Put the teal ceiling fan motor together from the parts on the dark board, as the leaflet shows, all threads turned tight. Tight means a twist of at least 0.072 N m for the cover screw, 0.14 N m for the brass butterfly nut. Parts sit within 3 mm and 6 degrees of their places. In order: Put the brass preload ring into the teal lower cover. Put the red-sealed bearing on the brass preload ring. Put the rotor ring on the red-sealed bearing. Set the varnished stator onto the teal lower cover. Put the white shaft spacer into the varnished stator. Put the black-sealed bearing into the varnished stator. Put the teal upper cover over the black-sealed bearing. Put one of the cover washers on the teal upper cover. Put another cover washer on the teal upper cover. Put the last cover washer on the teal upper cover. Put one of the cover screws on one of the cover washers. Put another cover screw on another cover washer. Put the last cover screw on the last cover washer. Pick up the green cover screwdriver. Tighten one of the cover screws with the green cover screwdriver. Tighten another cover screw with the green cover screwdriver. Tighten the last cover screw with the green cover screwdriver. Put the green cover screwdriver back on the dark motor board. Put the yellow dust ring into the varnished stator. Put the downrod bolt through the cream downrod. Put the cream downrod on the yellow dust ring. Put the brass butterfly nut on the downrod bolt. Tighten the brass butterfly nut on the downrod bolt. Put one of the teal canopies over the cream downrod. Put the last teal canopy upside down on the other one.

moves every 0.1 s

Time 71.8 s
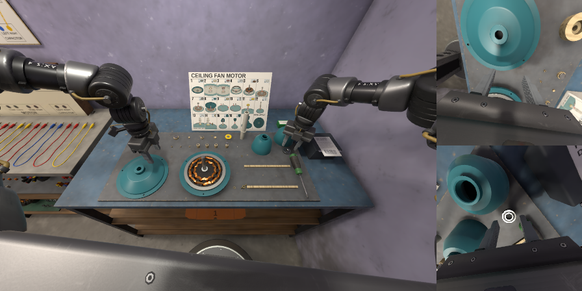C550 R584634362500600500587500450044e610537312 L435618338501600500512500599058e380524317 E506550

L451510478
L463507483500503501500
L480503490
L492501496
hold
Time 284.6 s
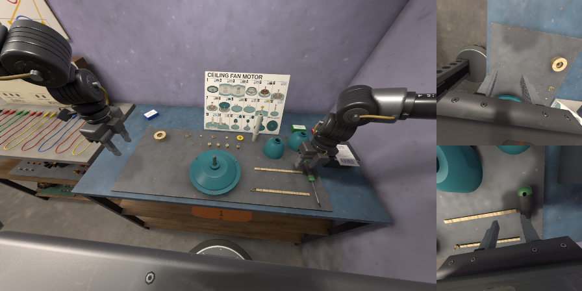C550 R588628332501600500600499497045e631532295 L418597331500600500517500599050e370512300 E506550

hold
R503501499 L504499500
hold
hold
L498500500
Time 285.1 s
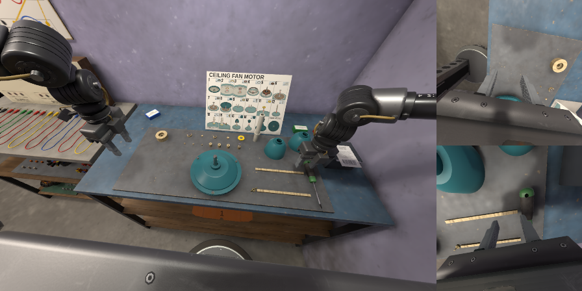C550 R588629331500600500600500497045e629532297 L418597331500600500517500599050e368512299 E506550

hold
hold
hold
R489498504500501500497
R476495509
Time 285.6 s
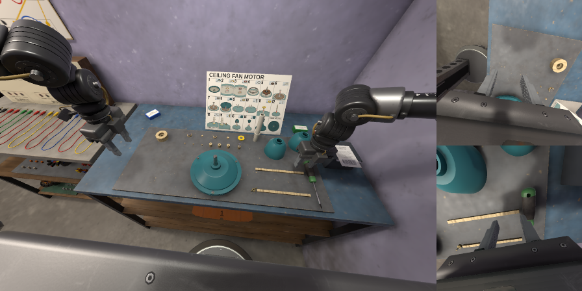C550 R585628332500600500600500496042e628532298 L418597331500600500517500599050e368512299 E506550

R460492515500502500500
R451491518500503500500
R444490521500503500500
R444489524500503500500e451493529
R446489528500503501500e449492526
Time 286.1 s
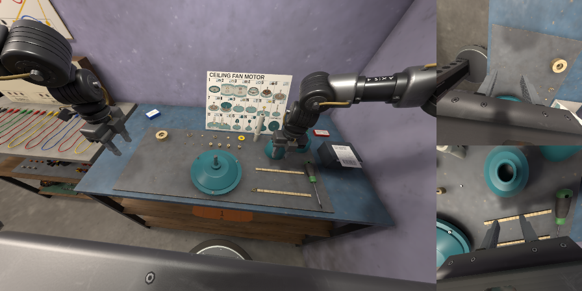C550 R561623342501600500600499491042e610530311 L418597331500600500517500599050e368512299 E506550

R449488534500504501500
R454489539500504500500
R459489544500504500500
R464489548500503500500
R468490551501503500500
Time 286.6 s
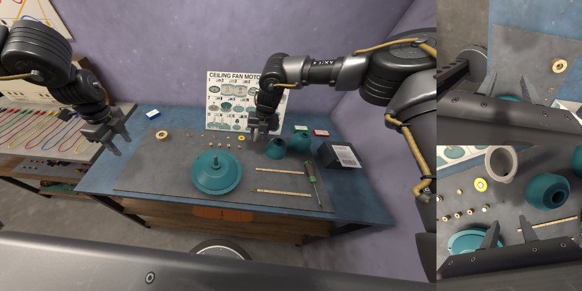C550 R541618363500600499599500485042e584529320 L418597331500600500517500599050e369512299 E506550

R471494554501503500500
R474502553501504500500e425518507
R480520541e434529504
R486537528501501500500
R495543514
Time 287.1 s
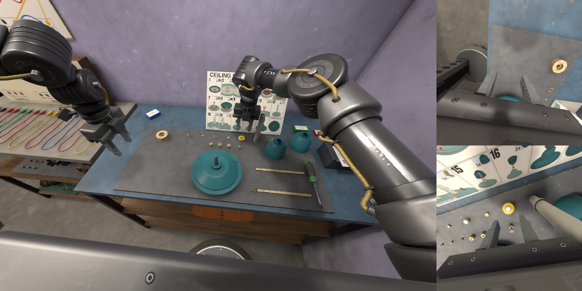C550 R530626382500600499598500481042e553539324 L418597331500600500517500599050e369512299 E506550

R500537506
R503523501
hold
hold
hold
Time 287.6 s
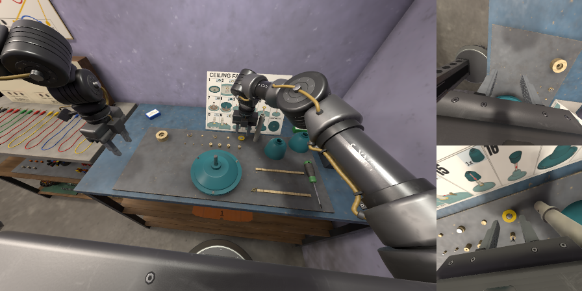C550 R530634383500600500598500481042e549547324 L418597331500600500517500599050e369512299 E506550

hold
hold
hold
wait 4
R500509500
R499517500
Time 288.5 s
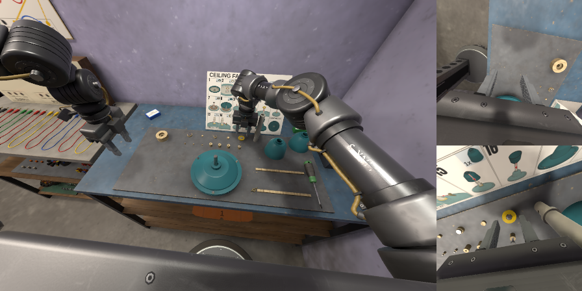C550 R530636383500600500598500481042e549548324 L418597331500600500517500599050e369512299 E506550

R499520499
R500515500
R500509500
hold
hold
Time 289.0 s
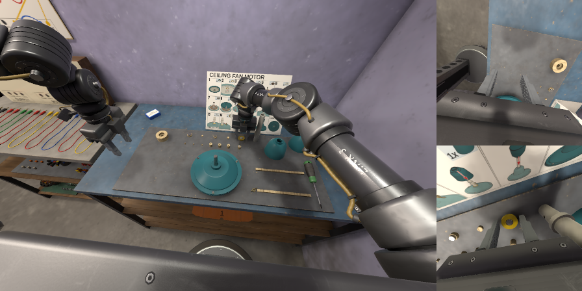C550 R530641383500600500598500481042e548553324 L418597331500600500517500599050e369512299 E506550

hold
R500500500500500500485
hold
hold
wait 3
R500500499500500500492
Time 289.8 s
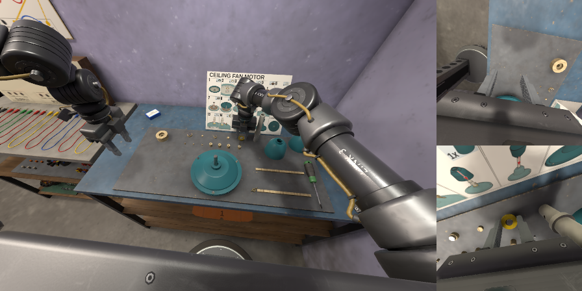C550 R530641383500600500598500481032e548553324 L418597331500600500517500599050e369512299 E506550

hold
hold
hold
R499489498500500500504
R497479494
R488471480
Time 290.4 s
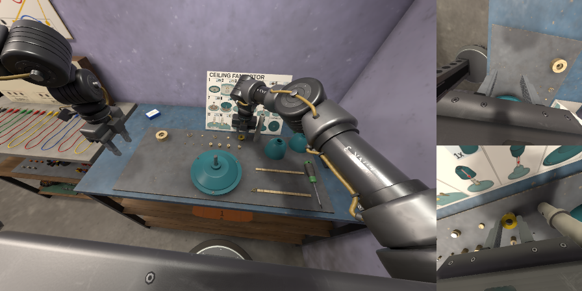C550 R529637382500600500598500481032e550549324 L418597331500600500517500599050e369512299 E506550

R480470466
R474468457
R474469454
R473469453
R473470454e506469494
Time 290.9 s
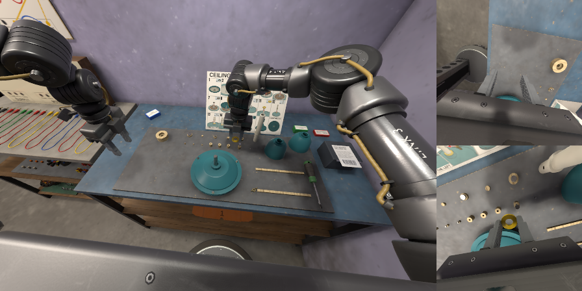C550 R518623363500600501598500481032e562534324 L418597331500600500517500599050e368512299 E506550

R473470454e499466492
R473470453e496469492
R472470453e492471491
R472470454e488469489
R473472454e486470488
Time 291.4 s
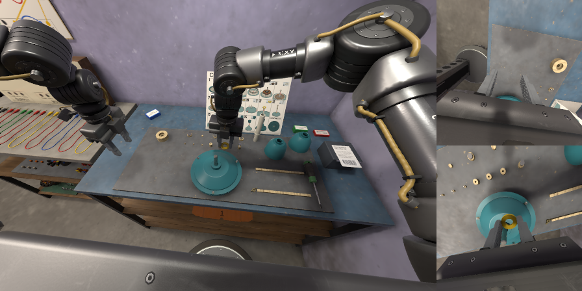C550 R505608341500600501598500481032e559519320 L418597331500600500517500599050e368512299 E506550

R474475456
R480491466
R487507478
R495512490
hold
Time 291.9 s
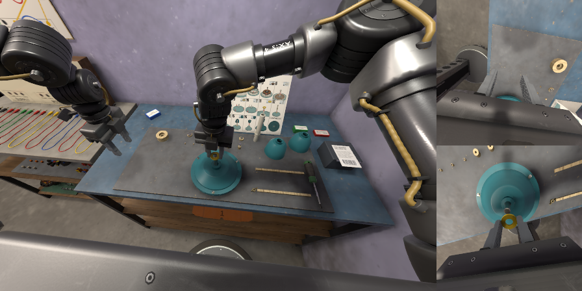C550 R496605327500600500598500481032e554515318 L418597331500600500517500599050e369512299 E506550

R500501500
hold
hold
hold
hold
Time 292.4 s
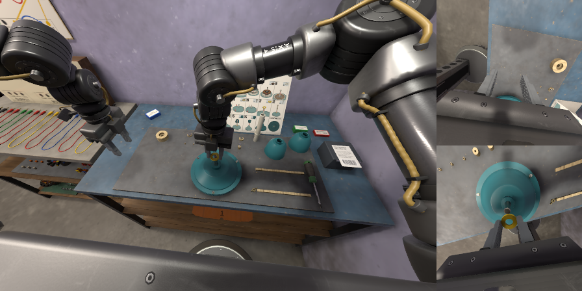C550 R496605327500600500598500481032e554515318 L418597331500600500517500599050e369512299 E506550

hold
hold
hold
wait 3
R501504506
R502508511
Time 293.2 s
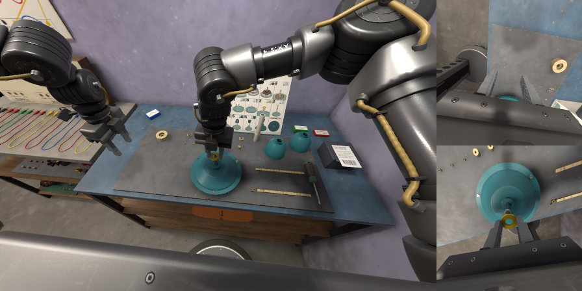C550 R496606328500600500598500481032e554516318 L418597331500600500517500599050e369512299 E506550

R502510511
R501509508
R500508503
R500507500
R500505499
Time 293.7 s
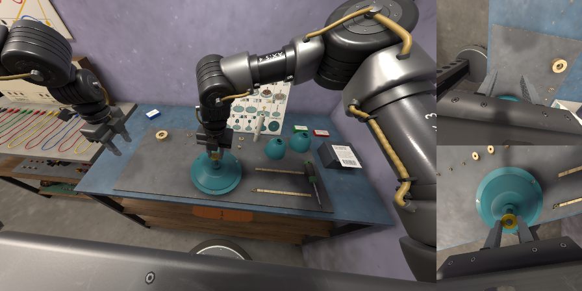C550 R497610331500600500598500481032e553519319 L418597331500600500517500599050e369512299 E506550

hold
R500501500
hold
hold
R500509500
R500519500
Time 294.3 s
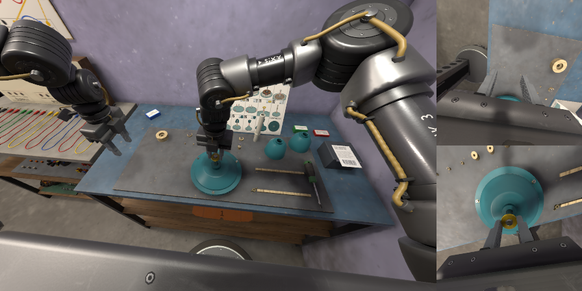C550 R497613331500600500598500481032e553520320 L418597331500600500517500599050e369512299 E506550

R500527500
R500526500
R500521500
R500514500
R500507500
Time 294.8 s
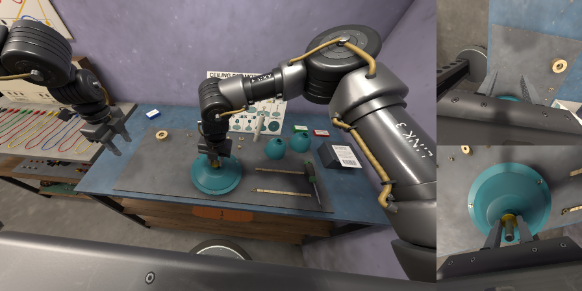C550 R497622331500600500598500481032e552528322 L418597331500600500517500599050e369512299 E506550

R500503499
hold
hold
R500500500500501500510
R500500500500500500509
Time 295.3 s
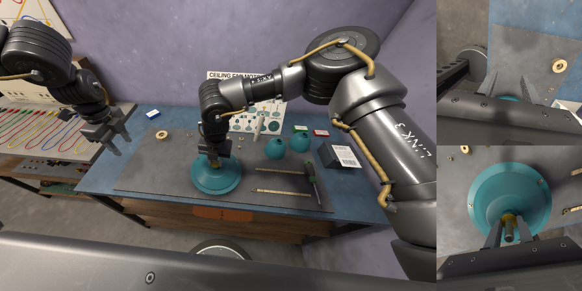C550 R497623331500600500598500480032e552528322 L418597331500600500517500599050e369512299 E506550

hold
hold
hold
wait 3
R500486500 L513504504500505500470
R502471500500501500500 L527508509500511500500
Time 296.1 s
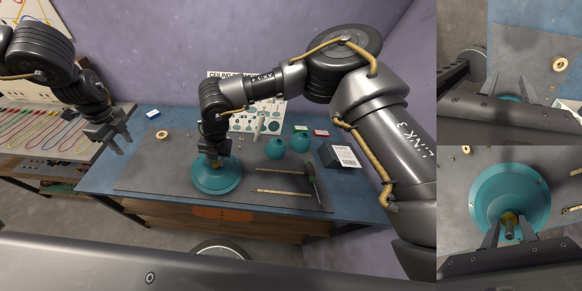C550 R497620331500600500598500481041e553528322 L421598332500600500521500598037e370512300 E506550

R511456499500506500500e516467492 L545512515500518500500
R525454498500512500500e528466491 L556514519500522500500
R543463496500520500500e545473492 L563517520500524500500
R558479495500527500500e556478491 L564517521500525500500
R567489495500531500500e563483489 L564517521500525500500
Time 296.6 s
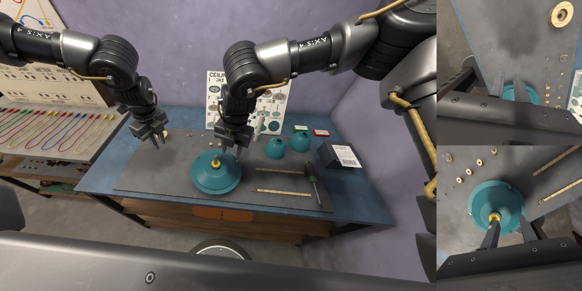C550 R514604329500600501588500453041e568514318 L447605341499600499555501583020e393511318 E506550

R569492494500533500500e565489487 L564517522501525499500
R568493494499533500500e566496484 L564518521501525499500
R567493494499533500500e565498480 L563517521501525499500
R567493494499533500500e561495474 L562517521500525500500
R567493494500532500500e556489468 L562517521500525500500
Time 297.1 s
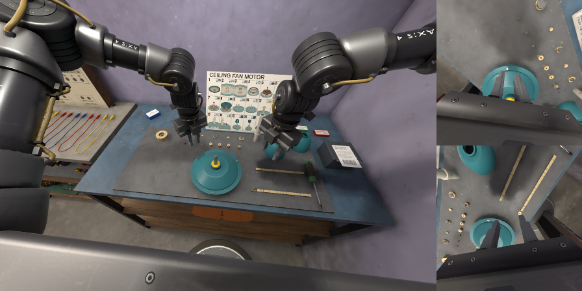C550 R547600326499600500550501414041e599511309 L478614351499600499585501553020e423516331 E506550

R567493493500532499500e554493466 L562518521500525500500
R565492493499531499500e551498465 L562517522501525499500
R555494494499527500500e543502469 L562517522501525499500
R542495497500521500500 L563517522501525499500
R523497498500512500500 L563517523501525500500
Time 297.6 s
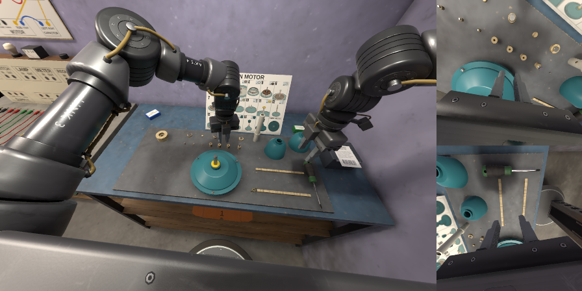C550 R573597324499600501508501400041e622510293 L508623361500600499599501514020e456524332 E506550

R509499499 L559517522501524500500e568538486
L547517518501520500500e558542485
L532517512500513499500e542536486
L516510507500507499500e523520491
Le508510497
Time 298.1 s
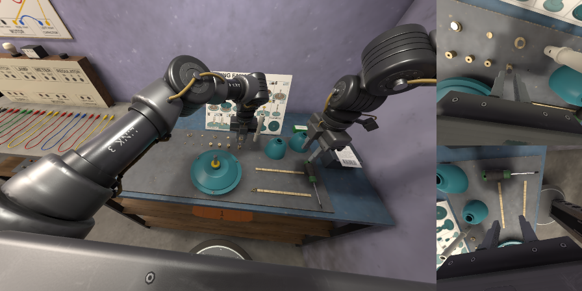C550 R574597324499600500506500400041e624510291 L526629367500600499599500489020e481540325 E506550

L500499501
hold
hold
hold
hold
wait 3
